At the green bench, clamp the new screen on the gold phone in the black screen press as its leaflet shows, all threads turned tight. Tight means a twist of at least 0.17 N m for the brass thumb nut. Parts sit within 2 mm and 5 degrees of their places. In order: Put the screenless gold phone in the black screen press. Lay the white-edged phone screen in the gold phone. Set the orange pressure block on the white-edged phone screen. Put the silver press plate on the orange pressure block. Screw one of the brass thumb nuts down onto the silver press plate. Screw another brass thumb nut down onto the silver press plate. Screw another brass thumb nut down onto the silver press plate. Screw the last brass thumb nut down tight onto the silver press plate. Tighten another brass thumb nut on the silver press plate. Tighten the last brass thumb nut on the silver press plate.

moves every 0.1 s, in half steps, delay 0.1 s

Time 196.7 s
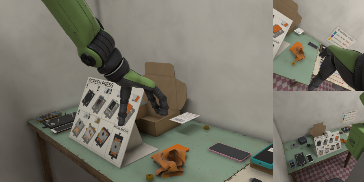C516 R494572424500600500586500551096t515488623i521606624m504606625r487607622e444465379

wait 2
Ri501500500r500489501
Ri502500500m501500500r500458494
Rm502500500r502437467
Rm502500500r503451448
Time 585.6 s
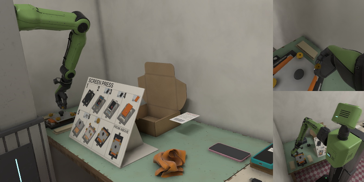C516 R382623631506600493431509572017t515531624i524562624m506564625r490543556e428510595

R501514497508502508500
R500510500504500505500
R498508501503500503500
R500506500503500503500
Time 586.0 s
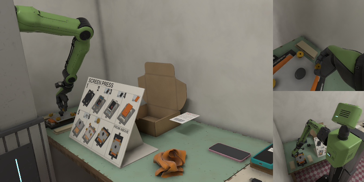C516 R382625631501600498432503573017t515531624i524562624m506564625r490543556e433518587

R501506497
R499504498503500501500
hold
Rt500513496i499495499m500491496
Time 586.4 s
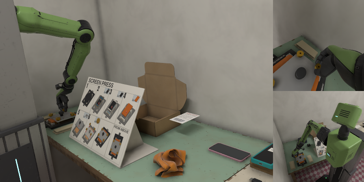C516 R382626631500600500432500573017t515531624i524562624m506564625r490543556e434521585

R499500498t500516495i499495498m500490496
R500500500498506501500t501518494i499494498
R498502501497538499500
R496500502499574498500
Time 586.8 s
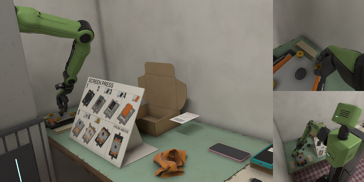C516 R382626631500600499435501576017t515531624i523561624m506564625r490543556e434521584

R498500501502594499500t501516495i499496499
R500500500505598502500t501518494i499495499
R500500500508600503500
R500500500509600500500
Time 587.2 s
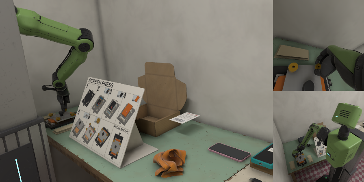C516 R382626632500600501494499600017t514531624i523561624m506564625r490543556e434530577

R499500503505600498500i499494498
R499500503503598497500
R499500503503598497500
R501500502503596497500t502517495m500488495
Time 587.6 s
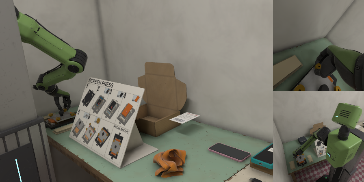C516 R382626632502600504560495580016t514532624i524561624m506565625r490543556e424551568

R503498501505598496500
R503498501506592493500
R500500500504558494500
R502498499503524497500
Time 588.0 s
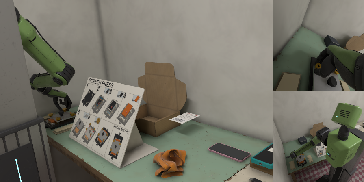C516 R382626632509600504596491526016t514533624i524562625m507566625r490543556e406564571

Rt502514495i498492497m499486494
hold
R502500499t501511497i498494498m499489496
Rt500504499i500498499m500497499
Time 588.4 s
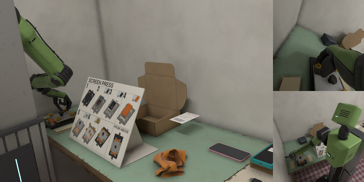C516 R382626632509599505597490522016t515533624i524563625m506566625r490543556e403566572

Rt499499500i500501500m501501500
Rt499498500i500502500m501502500
Rt499497500i500502500m500502500
hold
